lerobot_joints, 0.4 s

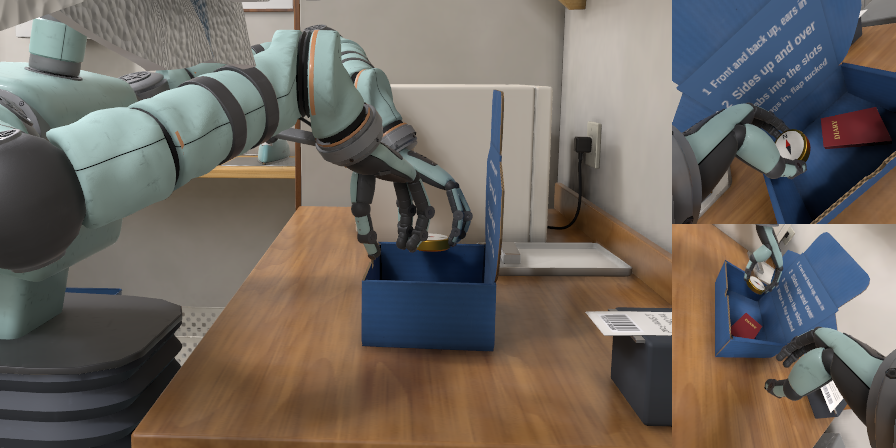R joints 64 74 -32 121 106 -78 37, 499 -179 132, 6 6 -100, 71 70 8, 29, tips 13 18 104, 18 60 105, 4 60 105. L joints 111 59 -91 114 84 -69 109, 537 58 96, -2 -18 -98, -100 9 0, 43, tips 13 -11 104, 18 -67 105, 3 -68 105. Torso joints 178. Base. Camera 546 -1027 298, -12 98 -17, 99 12 0
{"right_j1.pos": 64.4, "right_j2.pos": 74.4, "right_j3.pos": -32.3, "right_j4.pos": 120.5, "right_j5.pos": 105.9, "right_j6.pos": -78.0, "right_j7.pos": 37.5, "right_grip.pos": 36, "right_thumb_x.pos": 12.8, "right_thumb_y.pos": 18.4, "right_thumb_z.pos": 103.8, "right_index_x.pos": 18.3, "right_index_y.pos": 60.1, "right_index_z.pos": 105.1, "right_middle_x.pos": 3.5, "right_middle_y.pos": 60.5, "right_middle_z.pos": 104.9, "left_j1.pos": 111.2, "left_j2.pos": 58.5, "left_j3.pos": -90.9, "left_j4.pos": 114.4, "left_j5.pos": 84.3, "left_j6.pos": -69.2, "left_j7.pos": 108.6, "left_grip.pos": 54, "left_thumb_x.pos": 12.9, "left_thumb_y.pos": -11.4, "left_thumb_z.pos": 104.4, "left_index_x.pos": 17.7, "left_index_y.pos": -67.2, "left_index_z.pos": 105.4, "left_middle_x.pos": 2.7, "left_middle_y.pos": -67.5, "left_middle_z.pos": 105.3, "t1.pos": 178.2, "forward.pos": 0.0, "left.pos": 0.0, "turn_left.pos": 0.0}

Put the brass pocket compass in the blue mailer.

{"right_j1.pos": 64.4, "right_j2.pos": 74.5, "right_j3.pos": -32.2, "right_j4.pos": 120.6, "right_j5.pos": 106.0, "right_j6.pos": -78.0, "right_j7.pos": 37.6, "right_grip.pos": 37, "right_thumb_x.pos": 13.0, "right_thumb_y.pos": 18.3, "right_thumb_z.pos": 103.9, "right_index_x.pos": 18.2, "right_index_y.pos": 60.2, "right_index_z.pos": 105.1, "right_middle_x.pos": 4.4, "right_middle_y.pos": 61.1, "right_middle_z.pos": 104.5, "left_j1.pos": 105.3, "left_j2.pos": 55.8, "left_j3.pos": -93.9, "left_j4.pos": 114.3, "left_j5.pos": 73.4, "left_j6.pos": -66.3, "left_j7.pos": 113.1, "left_grip.pos": 36, "left_thumb_x.pos": 13.9, "left_thumb_y.pos": -31.3, "left_thumb_z.pos": 100.5, "left_index_x.pos": 17.1, "left_index_y.pos": -53.6, "left_index_z.pos": 103.4, "left_middle_x.pos": 3.2, "left_middle_y.pos": -59.2, "left_middle_z.pos": 103.5, "t1.pos": 177.6, "forward.pos": -0.2, "left.pos": -0.1, "turn_left.pos": 0.0}
